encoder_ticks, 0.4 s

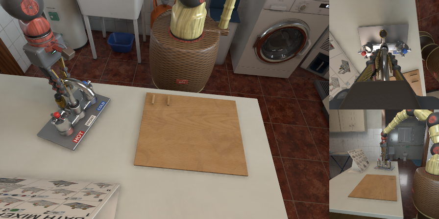R joints 41 17 31 74 0 58 68, 510 -418 184, 0 0 -100, -95 33 0, 21. Torso joints 205. Camera 952 -96 686, -60 1 -80, -5 100 5
2517,2243,2396,2895,2050,2704,2818,21,205

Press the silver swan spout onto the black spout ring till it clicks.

2517,2244,2396,2894,2050,2705,2818,36,205
